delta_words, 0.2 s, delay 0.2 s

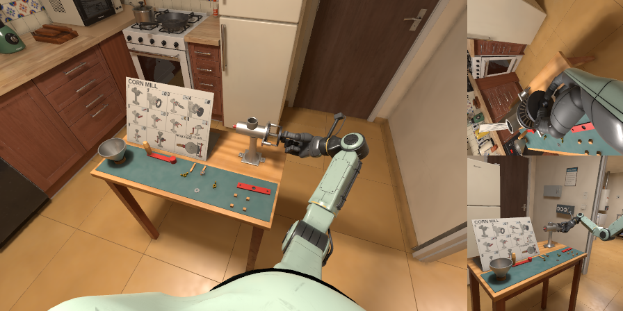R 182 580 598, -96 1 29, 15 87 47, 12, tips 25 33 129, 26 76 131, 8 54 76, -13 52 67. Base. Head 31 49. Camera 739, 0 75 66, 100 0 0

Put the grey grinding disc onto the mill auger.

R left 18 up 1 away 5 tipaway 0 close 12t502519490i502478487m500499501r500500500 B500500500 E499500
